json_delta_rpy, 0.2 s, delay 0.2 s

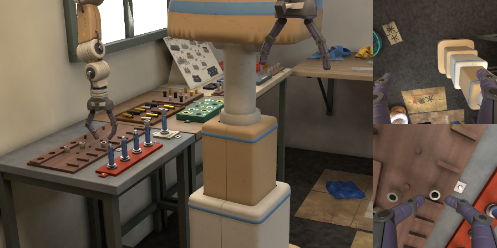R 75 -510 47, 0 0 -100, -43 90 0, 30, tips 0 -23 146, 0 23 147. L 294 284 415, 0 0 -100, 0 -100 0, 126, tips 0 75 146, 0 -74 147. Base. Camera 1383 713 641, -79 -53 -30, -54 84 -3

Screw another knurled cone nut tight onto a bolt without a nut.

{"right": {"position": {"x": 0.1, "y": 0.2, "z": -11.0}}}
